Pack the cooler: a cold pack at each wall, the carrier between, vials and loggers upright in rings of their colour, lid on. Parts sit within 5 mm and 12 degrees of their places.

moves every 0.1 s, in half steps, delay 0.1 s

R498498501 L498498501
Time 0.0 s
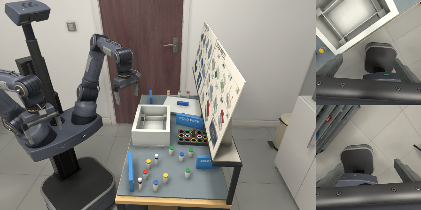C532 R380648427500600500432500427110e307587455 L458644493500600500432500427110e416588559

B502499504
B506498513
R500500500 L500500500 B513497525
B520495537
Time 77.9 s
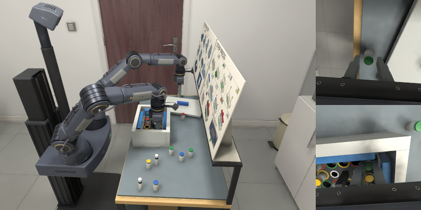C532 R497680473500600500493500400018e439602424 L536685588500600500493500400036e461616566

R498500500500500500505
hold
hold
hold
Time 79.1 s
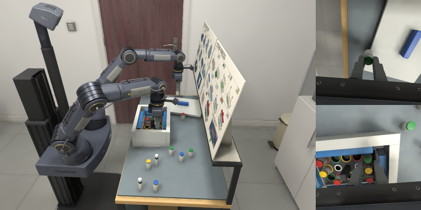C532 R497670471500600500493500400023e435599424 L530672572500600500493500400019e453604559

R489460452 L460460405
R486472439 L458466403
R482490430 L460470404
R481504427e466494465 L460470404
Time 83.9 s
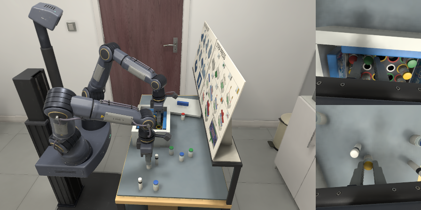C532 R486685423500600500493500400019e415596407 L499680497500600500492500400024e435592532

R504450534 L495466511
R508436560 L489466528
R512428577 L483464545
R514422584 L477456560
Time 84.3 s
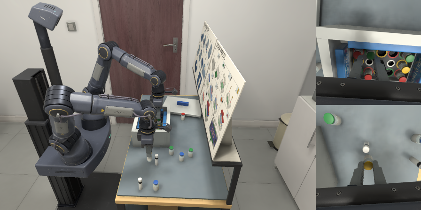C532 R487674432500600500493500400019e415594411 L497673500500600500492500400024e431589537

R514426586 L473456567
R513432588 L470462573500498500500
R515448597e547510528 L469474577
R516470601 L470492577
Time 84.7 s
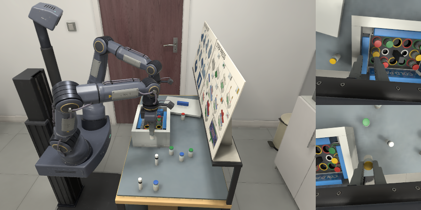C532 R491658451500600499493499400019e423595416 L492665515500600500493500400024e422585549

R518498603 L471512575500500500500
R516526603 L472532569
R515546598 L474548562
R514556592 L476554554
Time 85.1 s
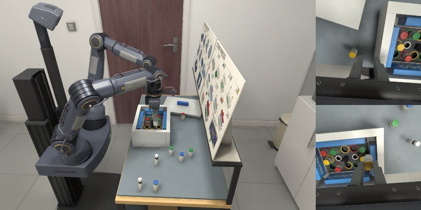C532 R495660474500600499493499400019e435599427 L486669531500600500493500400024e416585558

R512556575 L481548545
R508550551 L486538532
R503536530 L489524518
R500516510 L494508507
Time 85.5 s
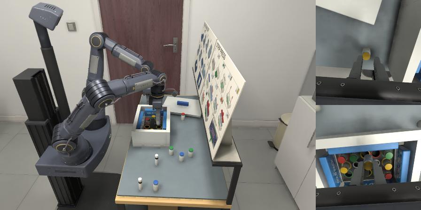C532 R498672488500600499493499400019e443603434 L483679540500600500493500400024e416585561

hold
hold
hold
hold
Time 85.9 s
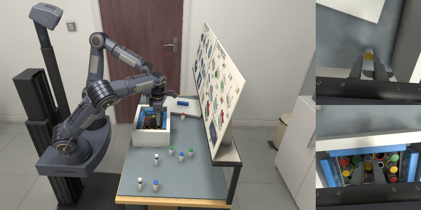C532 R498673489500600500493500400019e443603434 L482680540500600500493500400024e416585561

hold
R499498498 L499500498
hold
R499498498 L497498497
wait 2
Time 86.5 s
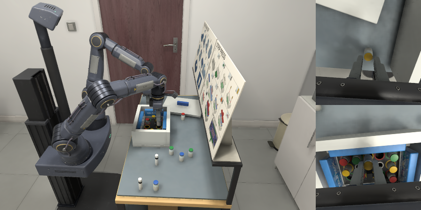C532 R498673489500600500493500400019e443603434 L482680540500600500493500400024e416585561

R496512499 L498510500500500500513
R496528499e510510494 L500520502
R499534498e512512495 L500524502
R499528498e509510498 L498520500
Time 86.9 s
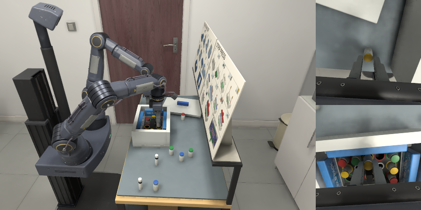C532 R498677489500600500493500400019e444604433 L482683540500600500493500400036e418585560

R498516501
R498504501 L498502500
hold
hold
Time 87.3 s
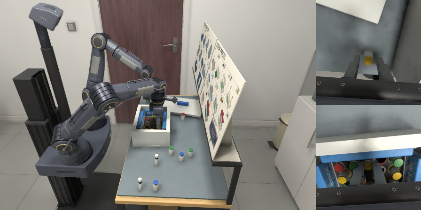C532 R498680489500600500493500400019e445605433 L483685540500600500493500400037e418585559

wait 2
R498498500500500500510 L498498500500500498463
R498498500500500500505
L498498500500500500500
hold
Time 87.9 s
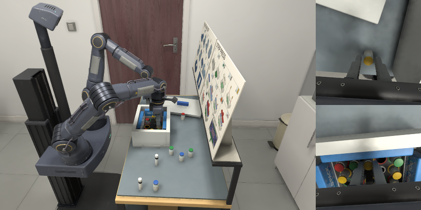C532 R498680489500600500493500400019e445605433 L483685540500600500493500400020e418585559

hold
hold
R499488498 L497486497
R498468493 L497464495
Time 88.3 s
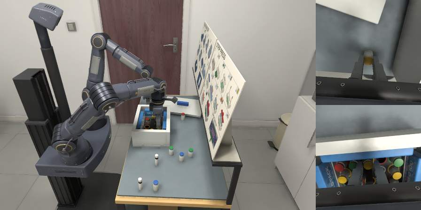C532 R498679488500600500493500400024e445605433 L483684540500600500493500400019e417585560

R496448483 L498438485
R499434465 L499414469
R511440449 L499402454
R535462443 L497400446
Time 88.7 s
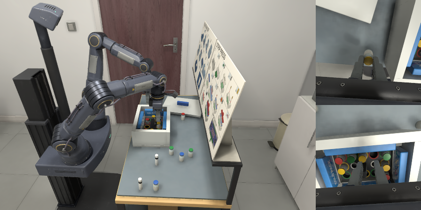C532 R498668483501600500493500400024e441602431 L483670535500600500493500400019e414585561

R557486438 L497418437
R571496431 L498440423e509496463
R576506428 L498472407
R569518429 L497504396
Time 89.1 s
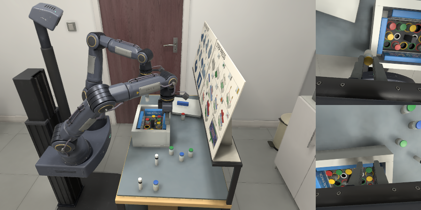C532 R513666467500600500493500400024e445607428 L482654517500600500493500400019e414584555

R563534429 L497528396
R559548430e535546482 L497538396
R554552431 L498546409
R555546429 L498550427
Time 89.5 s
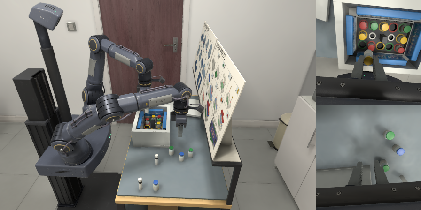C532 R526675452500600500493500400024e453616425 L482662496500600501493501400019e420585541

R550534432 L498554452
R540514446 L497552481
R524500469 L498538500
R509498490 L497516503
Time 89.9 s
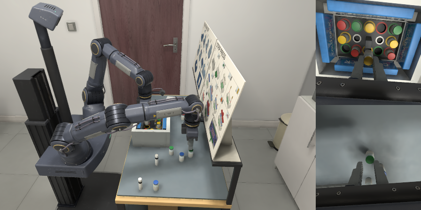C532 R536680440500600500493500400024e458624425 L482673489500600500493500400019e424587535

hold
hold
L500498502
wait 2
L499498504
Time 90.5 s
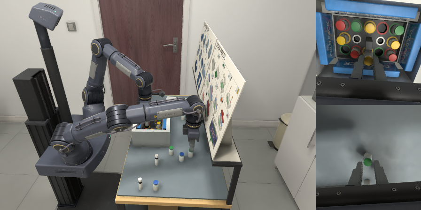C532 R536680439500600500493500400024e459624425 L482673489500600500493500400019e424587535

R497498503
hold
hold
hold
R498504500500500500513 L498508501
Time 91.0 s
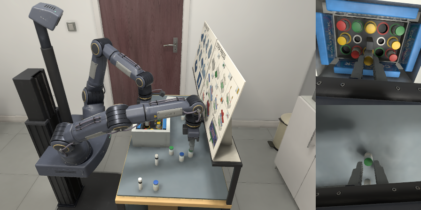C532 R536680440500600500493500400024e458624425 L482673490500600500493500400019e424587535

R498510500 L498516501
R498516501 L498520501
R498516501 L498522501
R498514501 L498524501
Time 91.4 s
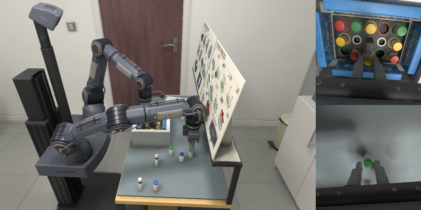C532 R536683440500600500493500400037e459625425 L482677490500600500493500400019e425587534

R498510501 L498520501
R496506501 L498512501
hold
R498498500
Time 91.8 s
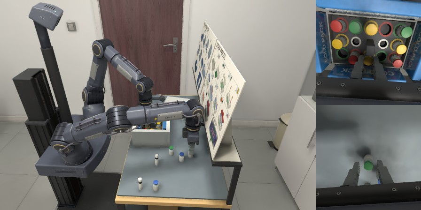C532 R536685440500600500493500400037e459625424 L482680490500600500493500400019e426588534

hold
R498498501500500500463 L498500500500500502510
L498500500500500502505
hold
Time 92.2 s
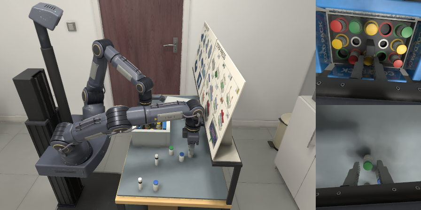C532 R536685440500600500493500400037e459625424 L482680490500600500493500400019e426588534

hold
hold
hold
R498496501 L500494502
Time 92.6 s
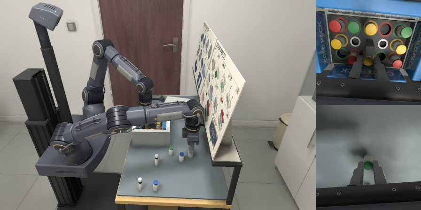C532 R536685440500600500493500400019e459625424 L482681490499600500493500400024e426588534

R490478508 L500476502
R480456516 L503454505
R465436526 L517434513
R452424535 L538426522
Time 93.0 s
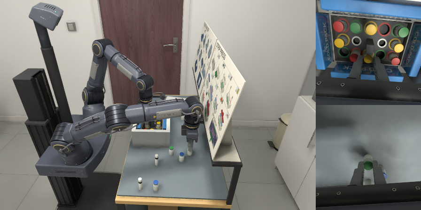C532 R533679442500600500493500400018e455620424 L483674490499600500493500400024e425587536

R447420540 L562442534
R444422542e465458500 L578462542
R439430547e461460499 L587478546
R432444551 L585486546500500498500
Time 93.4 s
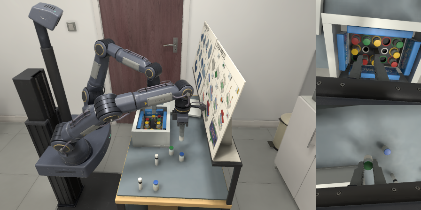C532 R522662451501600500493500400018e446609424 L498663498499600500493500400024e432590536

R424462557 L585498546
R419482560 L583512546
R417500560 L582530545
R417510562502500500500 L578544542
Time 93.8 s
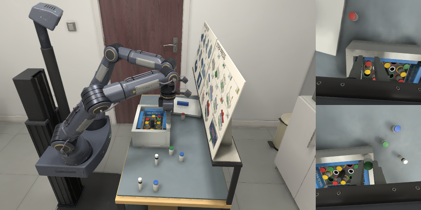C532 R505656463501600499493499400018e436600424 L517664507500600500493500400024e445598535

R419522560 L571556538
R421532559 L562562534
R429544554e485492500 L547552526
R437552546 L531538516
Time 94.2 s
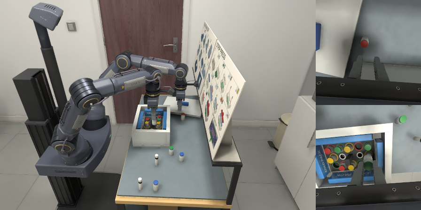C532 R488662476501600500493500400018e429596424 L532676515499600500493500400024e457609535

R460552529 L515518508
R478546515 L503504503
R491526504
R498508501
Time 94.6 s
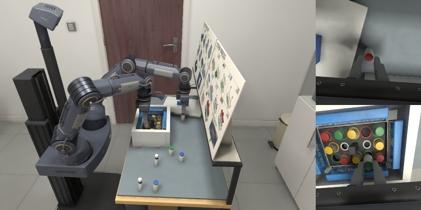C532 R481672482500600500493500400018e430596425 L535680517500600500493500400024e459611535

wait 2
R498498500
hold
R499498498 L496498499
hold
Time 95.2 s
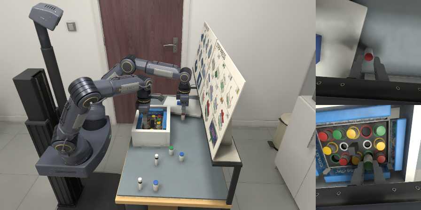C532 R481673482500600500493500400018e430596425 L535680517500600500493500400024e459611535

hold
L498498500
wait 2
R498506501 L498506501500500500513
R498514501498500500500 L498512501
R500520500 L498516500
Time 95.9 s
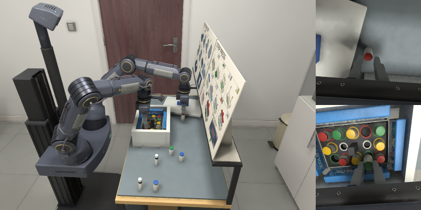C532 R481674482500600500493500400018e430596425 L535681517500600500493500400024e459611535

R498524500 L498516500
R498524500 L498514500
R498520500 L496512501
R498512500
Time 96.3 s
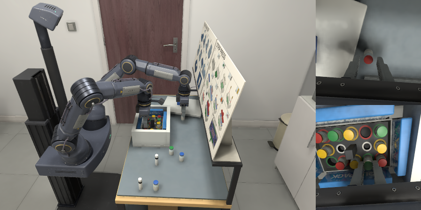C532 R481679482500600499493499400018e432597426 L535684517500600500493500400037e459612535

hold
L498498500
hold
R498498501500500500510 L498498500500500500463
R498498501500500500505
hold
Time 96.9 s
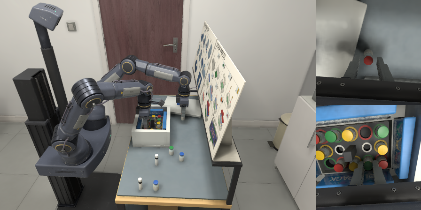C532 R481680482500600499493499400018e432597426 L535685517500600500493500400037e459612535

hold
hold
hold
R498494500 L498496500
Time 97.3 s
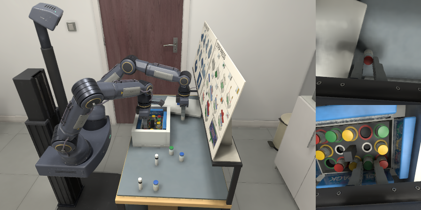C532 R481680482500600499493499400023e432597426 L535685517500600500493500400019e459612535

R501474496 L493476496
R505450489 L486450488
R516434469 L475424477
R531432448 L465412469
